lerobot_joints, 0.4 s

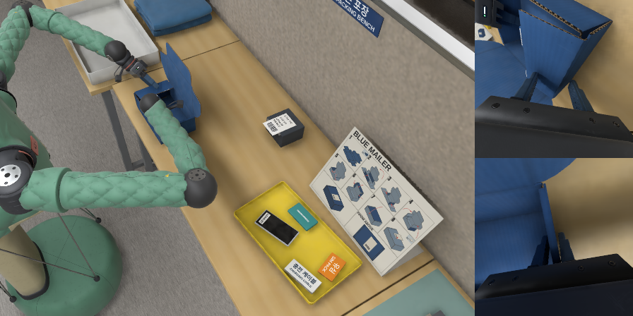R joints 92 33 -104 123 -122 86 -90, 679 -43 24, 45 -11 -89, 4 -99 14, 20. L joints 73 69 -79 131 -112 45 -101, 670 198 89, 48 -55 -69, -2 77 -63, 60. Torso joints 536. Base. Camera 285 -1200 1421, 30 53 -79, 87 -49 1
{"right_j1.pos": 92.3, "right_j2.pos": 33.4, "right_j3.pos": -103.6, "right_j4.pos": 123.1, "right_j5.pos": -122.2, "right_j6.pos": 86.2, "right_j7.pos": -90.5, "right_grip.pos": 18, "left_j1.pos": 72.8, "left_j2.pos": 68.5, "left_j3.pos": -79.4, "left_j4.pos": 130.9, "left_j5.pos": -112.3, "left_j6.pos": 44.7, "left_j7.pos": -100.7, "left_grip.pos": 55, "t1.pos": 535.7, "forward.pos": 0.0, "left.pos": 0.0, "turn_left.pos": 0.0}

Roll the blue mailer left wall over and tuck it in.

{"right_j1.pos": 92.1, "right_j2.pos": 33.3, "right_j3.pos": -104.0, "right_j4.pos": 123.2, "right_j5.pos": -123.4, "right_j6.pos": 86.1, "right_j7.pos": -90.0, "right_grip.pos": 17, "left_j1.pos": 72.6, "left_j2.pos": 67.9, "left_j3.pos": -79.5, "left_j4.pos": 130.9, "left_j5.pos": -112.9, "left_j6.pos": 45.1, "left_j7.pos": -100.1, "left_grip.pos": 55, "t1.pos": 535.2, "forward.pos": 0.0, "left.pos": 0.0, "turn_left.pos": 0.0}
